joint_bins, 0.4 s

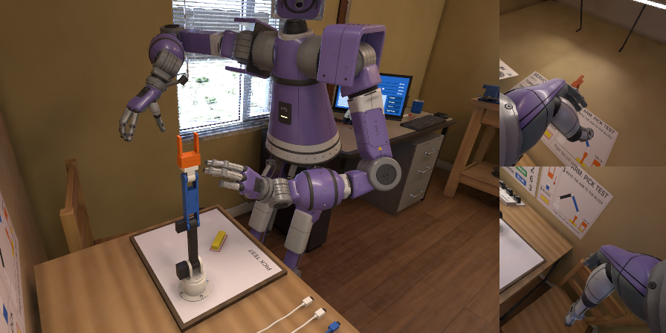R joints 118 79 -116 134 -130 62 -113, 400 -261 241, 0 0 -100, 100 0 0, 96, tips 15 -12 123, 21 106 124, 4 106 125, -13 107 122. L joints 10 29 -38 106 57 43 25, 432 71 248, 66 -73 18, -53 -63 -57, 44, tips 15 -18 124, 24 -76 125, 6 -76 125, -10 -40 66. Torso joints 516. Base. Camera 863 564 574, -68 -59 -44, -67 74 4

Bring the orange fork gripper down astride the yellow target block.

128 128 128 128 128 128 128 255 128 128 128 128 128 128 128 128 128 128 128 128 116 100 152 136 157 138 118 117 128 128 128 128 128 128 128 128 128 128 128 128 128 128 128 128
